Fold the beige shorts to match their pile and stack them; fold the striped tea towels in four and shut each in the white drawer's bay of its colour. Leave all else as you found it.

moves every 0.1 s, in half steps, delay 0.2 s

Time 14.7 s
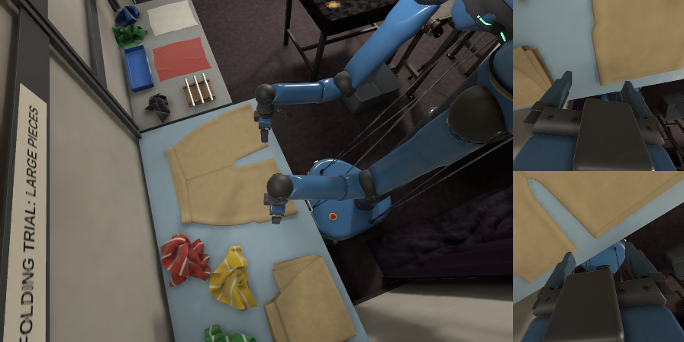C566 R501729399500600500509500600094e578682420 L510722309500600500509500600094e585688320

hold
B502500497
B506499490
B512498481
B518497472
B523496464
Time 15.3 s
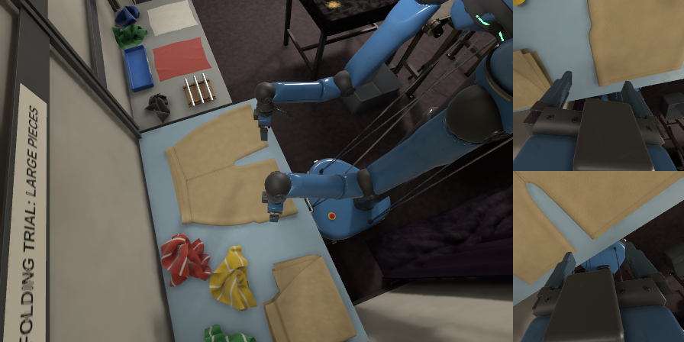C566 R501729402500600500511500599094e577682421 L508722312500600500511500599094e583688321

B527496457
B530495452
B532494448
B533494447
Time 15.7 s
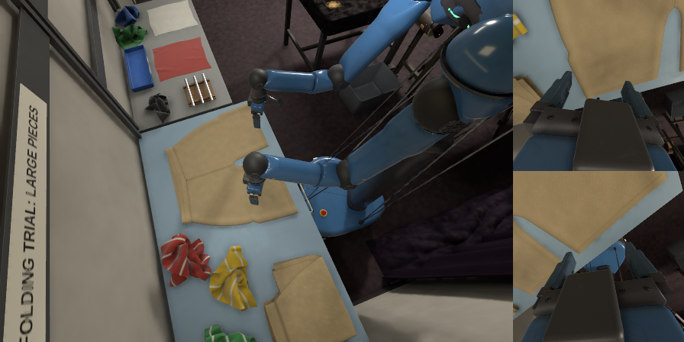C566 R494729421500600500522500597094e573682429 L490722330500600500522500597094e568688329

B532494447
B531494449
B529495454
B525496460
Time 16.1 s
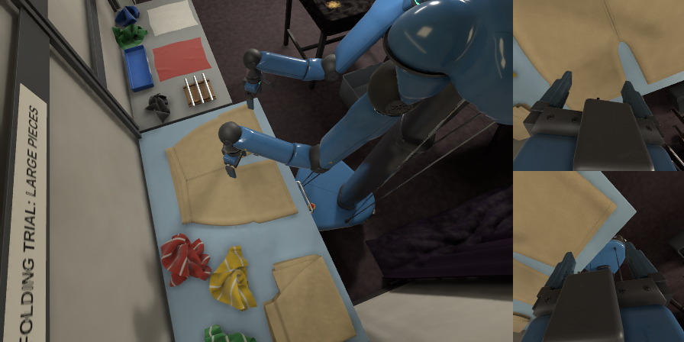C566 R489729447500600500538500593094e568682442 L471722358500600500538500592094e548688344

B520497466
B515498474
B510499484
hold
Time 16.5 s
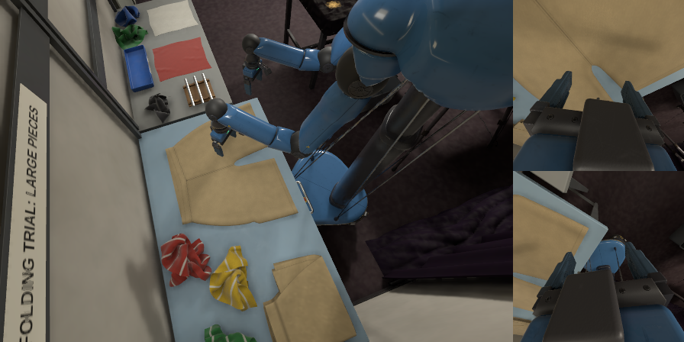C566 R488729467500600500549500587094e566682453 L459722381500600500549500587094e533688358

hold
hold
hold
hold
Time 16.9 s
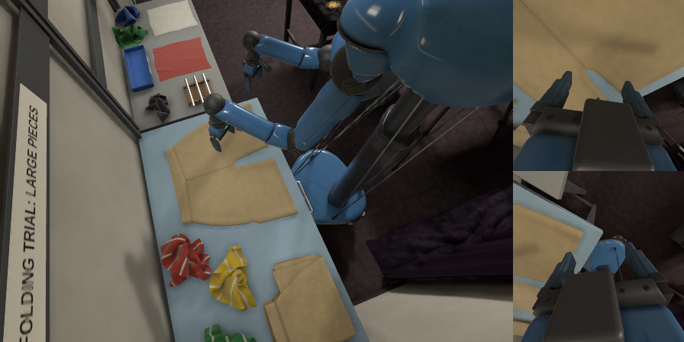C566 R488729469500600500550500586094e566682455 L458722384500600500550500586094e531688361

hold
hold
R500510500e500510500 L500510500e500510500
R502524499e500526500 L502524499e500526500
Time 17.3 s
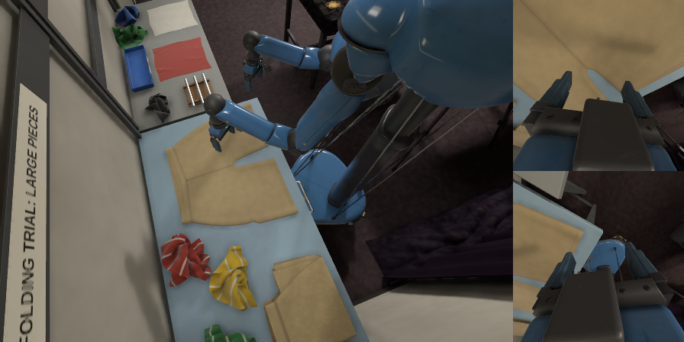C566 R488729469500600500550500587094e566682455 L458722384500600500550500586094e531688361

R502538499e500538500 L502540499e502538499
R500548500e502542499 L500548500e502542499
R498550501e500542500 L500550500e502542499
R500544500e500542500 L500542500e500542500
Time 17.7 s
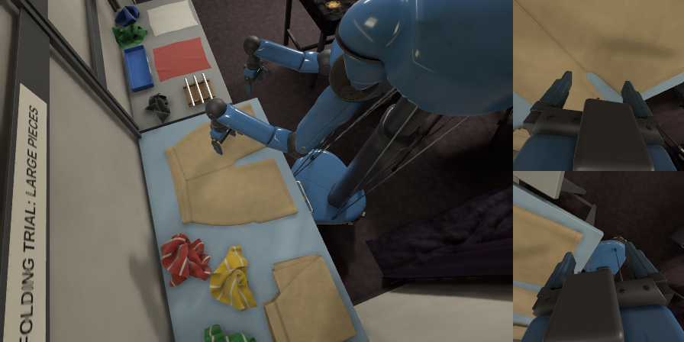C566 R488736469500600500550500587094e566687455 L458729384500600500550500586094e531693361

R500536500e500542500 L500536500e498540501
R502526499e498540501 L500526500e496540502
R502512499 L502512499
R500502500
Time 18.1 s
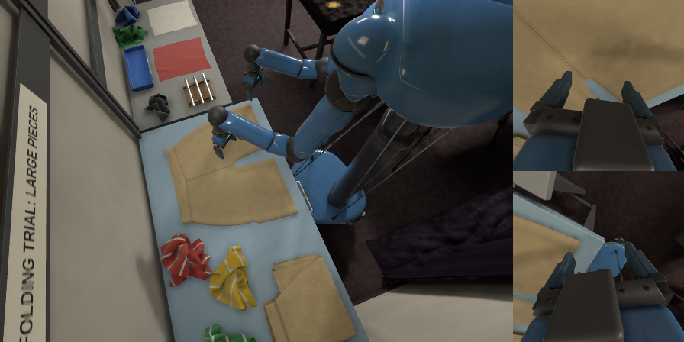C566 R488745469500600500550500587094e566696455 L458738384500600500550500586094e531703361

hold
hold
hold
hold
B499502506
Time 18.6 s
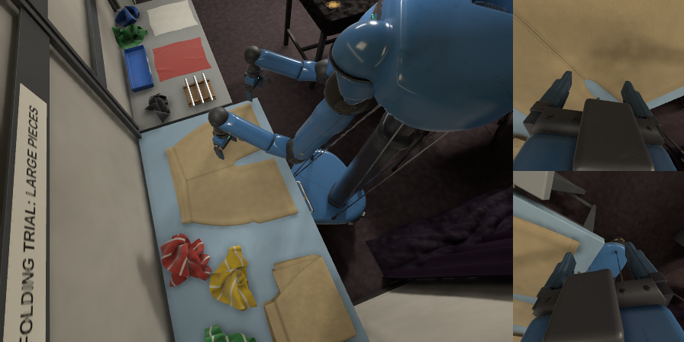C566 R488746469500600500550500587094e566699455 L458739384500600500550500586094e531705361

B498504517
L499500498 B496507528
B495511539
B493514549
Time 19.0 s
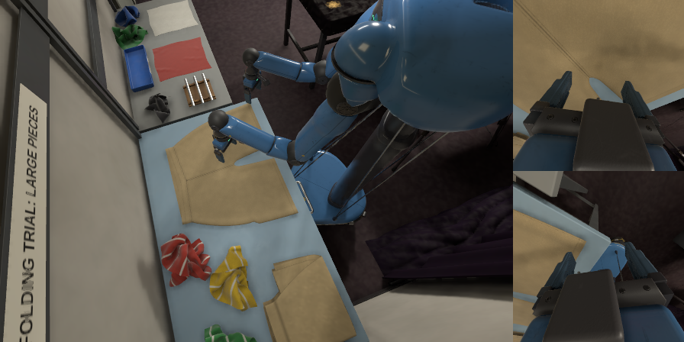C566 R486746464500600500547500588094e565699454 L459739378500600500547500588094e531705359

B492515558
B491516565
B490518570
B489519574
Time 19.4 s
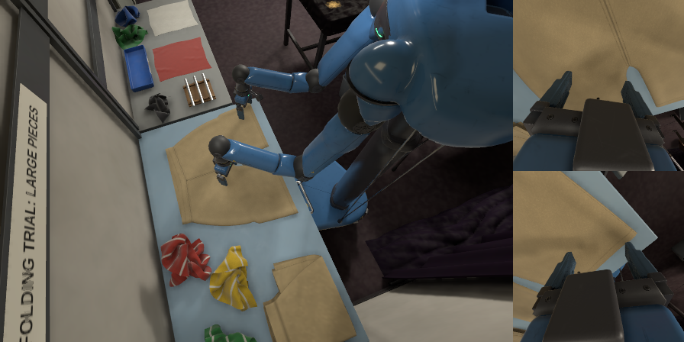C566 R475746438500600500532500595094e556699442 L462739349500600500532500595094e537705343

B489519576
B490519576
B490519574
B490518569
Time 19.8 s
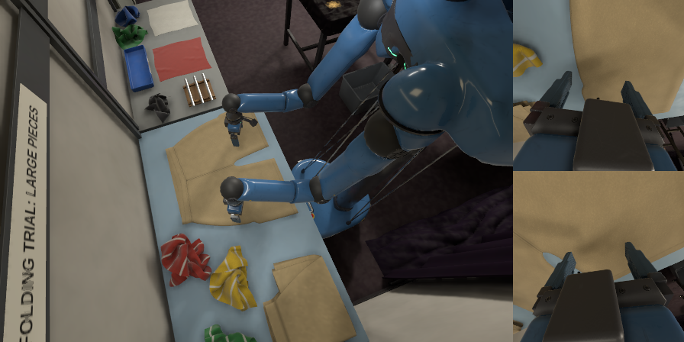C566 R468746400500600500510500600094e546699422 L476739310500600500510500600094e549705322

B491516563
B492514556
B494512548
B495510537
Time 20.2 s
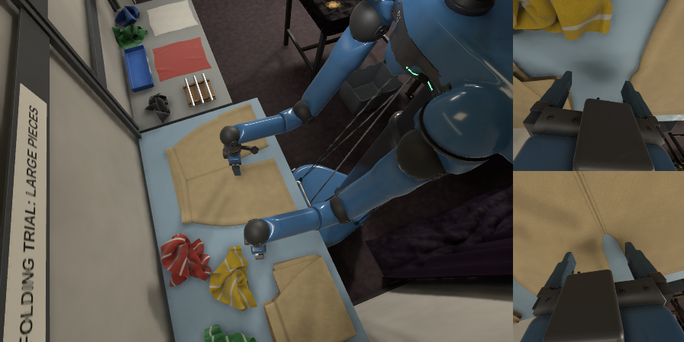C566 R469746364500600500489500599094e540699402 L496739277500600500489500599094e565705304

B497507526
B498503514
hold
hold
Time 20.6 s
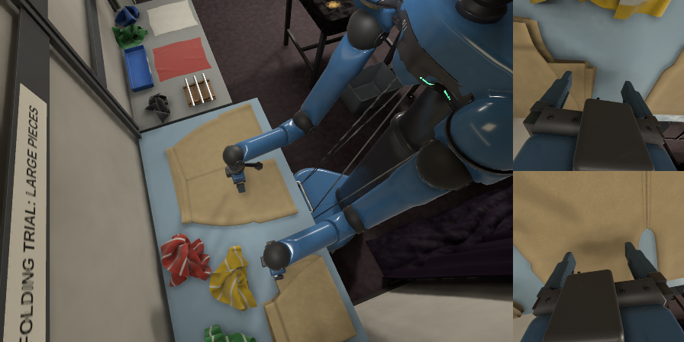C566 R473746347500600500479500598094e539699390 L508739263500600500479500598094e576705296

hold
hold
hold
R514498492500500500492 L487496498500498500492
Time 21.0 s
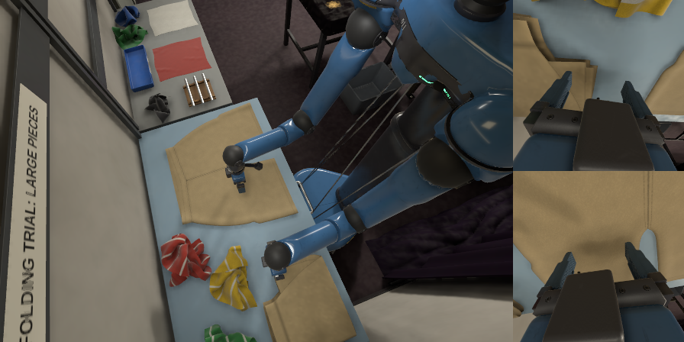C566 R472746347500600500479500598094e539699389 L508739264500600500479500598094e577705296

R528496485500498500483 L472492499499494503483
R548496476500496500500 L453488498499488503500
R564496467500496500474 L439484497500484504474
R572494461500496500500 L429480495498482505500
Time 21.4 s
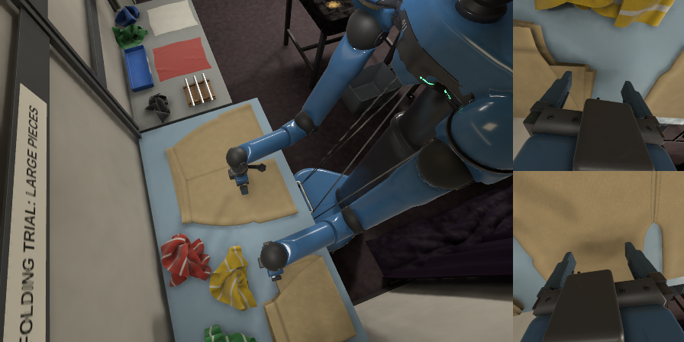C566 R477745345500600500478500597089e541700389 L504738263499600500475500597094e574705295

R577492458500494500492 L425480495498482505481
R579492457500494500500 L425480495499482507500
R577494458499494498491 L425480495499482507492
R578494460501494497500 L423480496499482507500
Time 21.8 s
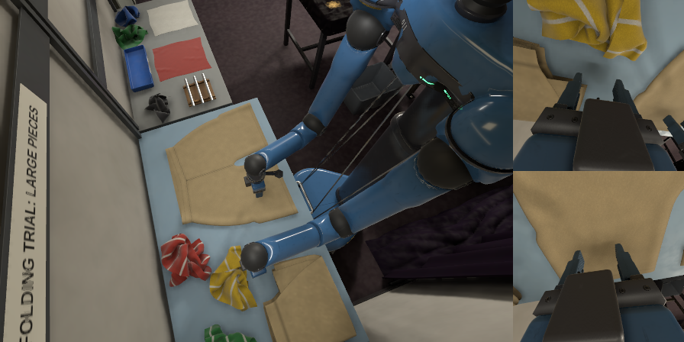C566 R493744336499600500474500597060e550702390 L487734262496600498462500593060e562700292

R578492460500496500495 L423480496499482507494
R578494460500496500500 L425480495499480507500
R577494458499494498500 L426480494499482507500
R572494461499494498500 L431480494501484506500
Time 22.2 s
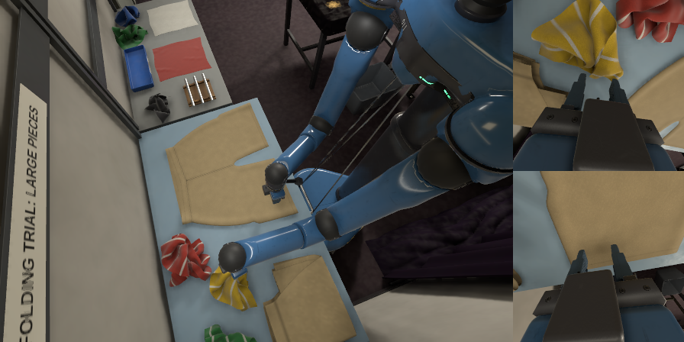C566 R511743327499600500470499595046e557704389 L470730261491600497449498586046e550693289

R563494466499496498500 L438482495501484506500
R547494474 L453488498500488504500
R530496484500498500500 L470492500499494503500
R515498494 L487494500
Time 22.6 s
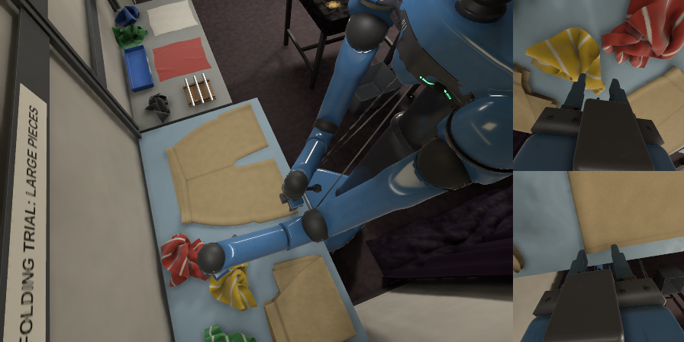C566 R527741319500600500467500594046e562704388 L455726259488599496438496579046e537683286

hold
hold
R500500500
R500502500 L500502500
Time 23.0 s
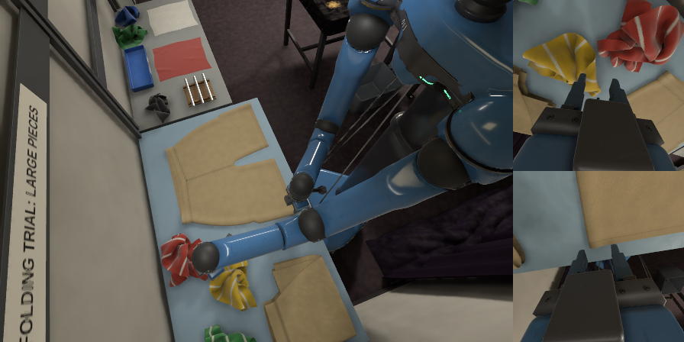C566 R529741318499600500466500594046e562704387 L453725260487599496438495578046e535682286

R500510500e499510498 L500510500e500510500
R500524500e499524498 L500524500e500526500
R500532500e499534498 L500532500e500534500
R500528500e499530498 L500528500e500532500
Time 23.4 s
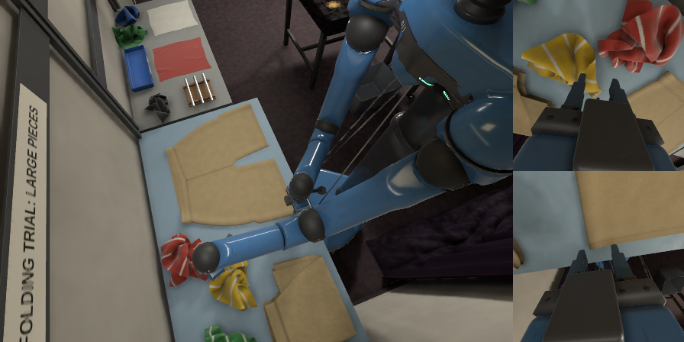C566 R529743318500600500466500594046e562705387 L453727259487599496438495578046e535683286

R500516500e500518500 L500514500e500518500
hold
hold
hold
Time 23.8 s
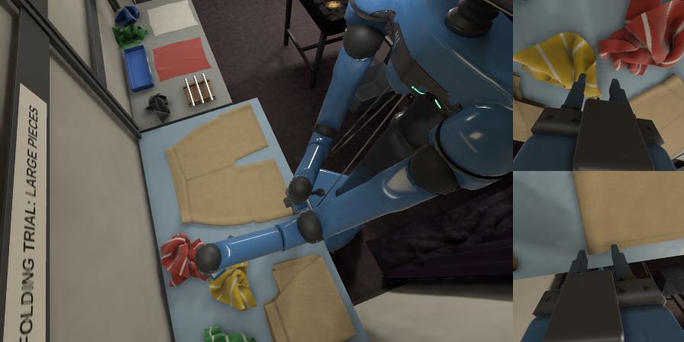C566 R529748318500600500466500594046e562711387 L453732259487599496438495578046e535689286

hold
R498508501
R497516504
R496522505 L500500500
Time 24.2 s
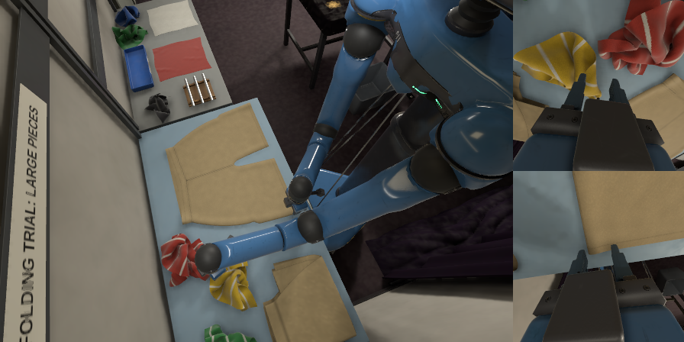C566 R529748318500600500466500594046e562711387 L453732259487599496438495578046e535689286

R494524506499500498500
R496522505
R496518502
R496510502
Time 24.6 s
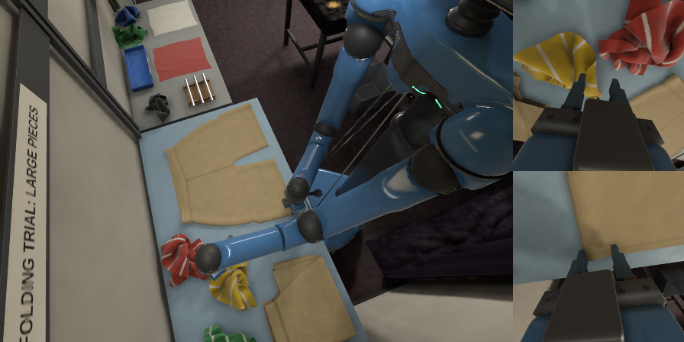C566 R528753319501600500466500594046e563712389 L453732259487599496438495578046e535689286

hold
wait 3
R500502500
R500506500
R501508502
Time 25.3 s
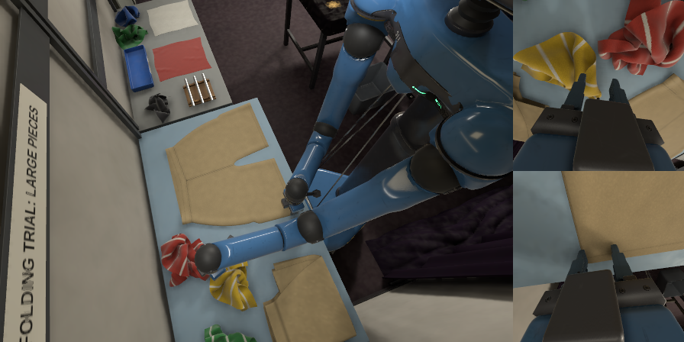C566 R527755319501600500466500594046e563712389 L453732259487599496438495578046e535689286

R501506502500500500493
R500506504
R498506505500500500490
R498506505
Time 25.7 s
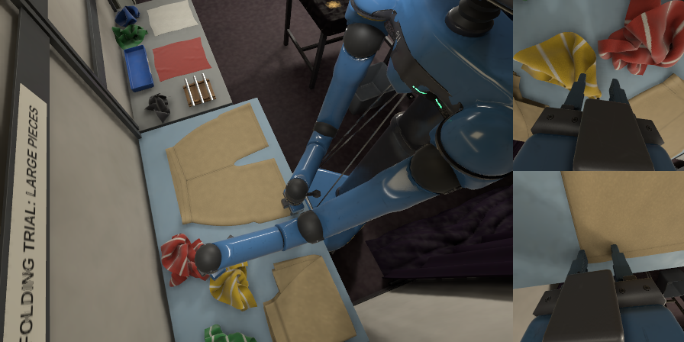C566 R527756319500600500466500594046e563712390 L453732259487599496438495578046e535689286

R500506504500500500492
R499506507
R499506507500500500495
R499506507
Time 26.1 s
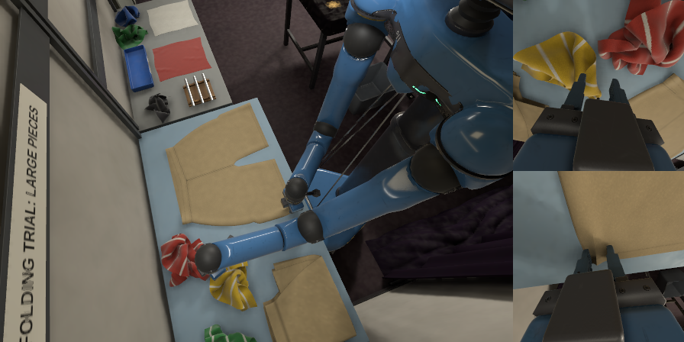C566 R527756320500600500466500594029e563712390 L453732259487599496438495578046e535689286

R499506507500500500495
R499506507
R499506507500500500494
R499506507
